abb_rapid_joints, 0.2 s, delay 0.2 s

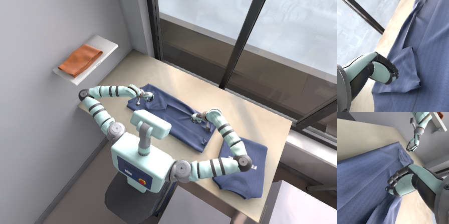R joints 109 84 -76 116 147 -69 -22, 484 -150 89, -1 1 -100, 0 100 1, 7, tips 13 30 104, 18 49 105, 4 49 105. L joints 92 100 -60 135 105 -64 49, 482 220 77, 0 1 -100, -83 55 0, 0, tips 13 -35 102, 17 -45 103, 3 -48 104. Torso joints 88. Base. Camera 7 -253 1151, 38 25 -89, 50 -87 -3
T_ROB_R: MoveAbsJ [108.9,84.0,-75.8,115.7,147.3,-69.1,-21.7], vmax, fine, tool0;
T_ROB_R: g_MoveTo 7.0;
T_ROB_R: Set_thumb [13.0,29.8,103.8];
T_ROB_R: Set_index [18.0,49.3,105.3];
T_ROB_R: Set_middle [3.5,49.5,104.9];
T_ROB_L: MoveAbsJ [92.4,100.5,-59.6,135.3,104.8,-63.5,48.8], vmax, fine, tool0;
T_ROB_L: g_MoveTo 0.0;
T_ROB_L: Set_thumb [13.3,-35.2,101.6];
T_ROB_L: Set_index [16.9,-45.4,103.4];
T_ROB_L: Set_middle [3.4,-48.3,103.6];
Set_torso [88.1];
Set_base [0.0,0.0,0.0];

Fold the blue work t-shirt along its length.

T_ROB_R: MoveAbsJ [104.5,79.6,-74.4,114.1,149.8,-71.0,-32.0], vmax, fine, tool0;
T_ROB_R: g_MoveTo 10.3;
T_ROB_R: Set_thumb [12.7,26.9,104.7];
T_ROB_R: Set_index [18.2,50.8,105.8];
T_ROB_R: Set_middle [3.5,50.3,105.2];
T_ROB_L: MoveAbsJ [89.2,101.4,-60.8,137.7,93.5,-61.1,60.2], vmax, fine, tool0;
T_ROB_L: g_MoveTo 9.4;
T_ROB_L: Set_thumb [12.3,-28.2,104.6];
T_ROB_L: Set_index [18.0,-50.4,105.4];
T_ROB_L: Set_middle [3.4,-50.3,105.6];
Set_base [0.1,0.0,0.0];
